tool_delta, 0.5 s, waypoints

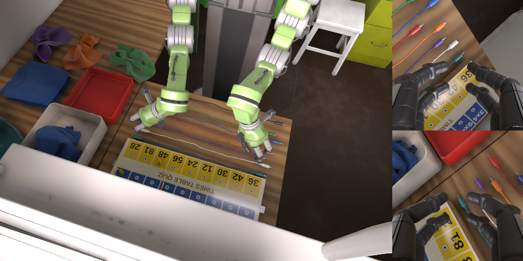R -184 823 484, -54 82 18, 71 32 63, 26, tips 18 -21 147, 18 21 147, -18 21 146, -18 -21 146. L 220 794 360, 32 93 -16, 50 -31 -81, 26, tips 18 21 147, 18 -21 147, -18 -21 147, -18 21 146. Base. Camera 942, 2 88 48, 100 -2 0

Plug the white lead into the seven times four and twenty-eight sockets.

R491529513515541444501t500500500i500500500m500500500r500501500 L559536552492519521501t500500500i500500500m500500500r500500500 B500500500
